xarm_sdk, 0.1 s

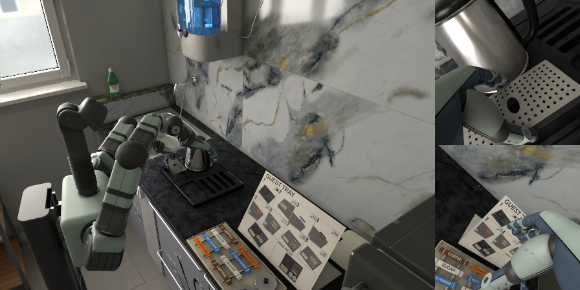R 464 68 1219, 0 0 -100, 100 0 0, 81, tips 13 -10 103, 18 89 104, 3 90 105, -11 90 102. L 453 571 895, 9 -35 -93, -98 -22 -1, 65, tips 13 -1 104, 20 -79 105, 5 -79 105, -9 -36 47. Base. Camera 162 -986 1928, 28 82 -50, 94 -34 -3
right.set_servo_cartesian([463.6, 68.1, 1218.5, -179.9, 0.1, 90.0])
right.set_gripper_position(850)
right.move_thumb(12.5, -10.3, 103.3)
right.move_index(17.8, 89.0, 104.3)
right.move_middle(3.3, 89.6, 105.3)
right.move_ring(-10.6, 89.9, 102.2)
left.set_servo_cartesian([452.8, 570.9, 894.7, -179.5, -21.2, -77.5])
left.set_gripper_position(690)
left.move_thumb(12.9, -0.8, 104.5)
left.move_index(19.5, -78.8, 105.4)
left.move_middle(5.4, -78.9, 105.3)
left.move_ring(-8.6, -35.7, 47.3)
base.move(0.0, 0.0, 0.0)

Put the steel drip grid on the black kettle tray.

right.set_servo_cartesian([463.5, 68.1, 1218.5, -180.0, 0.1, 90.0])
left.set_servo_cartesian([452.8, 569.4, 891.0, -179.5, -21.2, -77.3])
left.set_gripper_position(536)
left.move_thumb(14.0, -24.1, 103.4)
left.move_index(18.8, -67.2, 106.1)
left.move_middle(5.2, -67.9, 104.4)
left.move_ring(-8.6, -35.3, 48.0)
